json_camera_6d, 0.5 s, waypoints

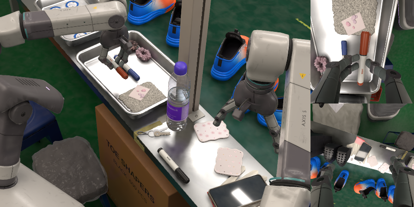R 208 65 1155, -2 70 72, -81 -43 40, 126, tips 0 -75 146, 12 74 147, -12 74 147. L -128 -128 1651, -3 70 71, -80 41 -43, 11, tips 0 15 145, 12 -13 146, -12 -14 146. Camera 1182, 2 -70 -72
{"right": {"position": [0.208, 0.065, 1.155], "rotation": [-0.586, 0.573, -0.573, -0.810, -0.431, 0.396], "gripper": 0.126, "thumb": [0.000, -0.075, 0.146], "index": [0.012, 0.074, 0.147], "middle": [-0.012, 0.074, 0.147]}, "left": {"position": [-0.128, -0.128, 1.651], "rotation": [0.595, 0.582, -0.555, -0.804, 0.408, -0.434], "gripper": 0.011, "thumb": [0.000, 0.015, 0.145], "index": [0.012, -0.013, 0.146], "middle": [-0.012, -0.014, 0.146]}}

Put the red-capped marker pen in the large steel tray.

{"right": {"position": [0.207, 0.065, 1.155], "rotation": [-0.586, 0.574, -0.573, -0.810, -0.431, 0.397], "gripper": 0.126, "thumb": [0.000, -0.075, 0.146], "index": [0.012, 0.074, 0.147], "middle": [-0.012, 0.074, 0.147]}, "left": {"position": [-0.134, -0.110, 1.715], "rotation": [0.601, 0.580, -0.551, -0.799, 0.419, -0.431], "gripper": 0.000, "thumb": [0.000, 0.000, 0.138], "index": [0.012, -0.002, 0.142], "middle": [-0.012, -0.003, 0.142]}}
